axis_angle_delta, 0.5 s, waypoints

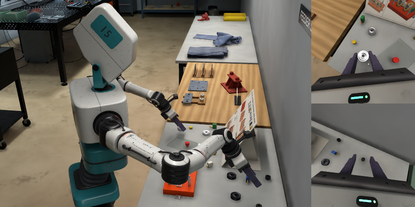R 592 -379 157, 55 -12 -82, -21 -98 0, 54. L 542 305 55, 56 6 -83, 10 -99 0, 44. Base. Camera -121 -1372 1059, 26 87 -43, 95 -31 -3

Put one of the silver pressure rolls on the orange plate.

right position: 0.0 0.0 0.0
left position: -3.4 -11.3 2.6; rotation: 0.02 -0.01 -1.00 10.8; gripper: 3.4
